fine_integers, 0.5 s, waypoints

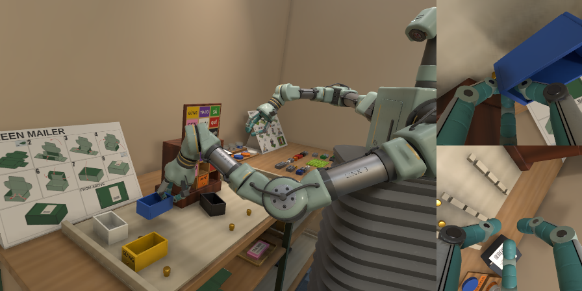R 523 -386 237, 55 31 -77, 83 -25 49, 24, tips 0 -20 146, 17 10 147, -17 10 146. L 699 116 84, 42 -19 -89, 45 89 2, 2, tips 0 11 147, 6 -7 146, -5 -5 145. Base. Camera 388 837 456, 22 -95 -24, -97 -24 9
52311,-38580,23689,21742,18378,9970,2390,0,-2001,14648,1711,988,14658,-1740,1004,14642,69934,11581,8385,6259,26005,-1193,197,0,1145,14690,553,-652,14605,-501,-483,14472,0,0,0

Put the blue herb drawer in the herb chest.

52228,-38579,23651,21739,18377,9962,2429,0,-2009,14646,1695,970,14634,-1714,1012,14693,57571,7438,11385,18202,21303,-3797,2112,100,-1355,13089,-1983,1165,12322,1298,1318,12772,-10,12,7
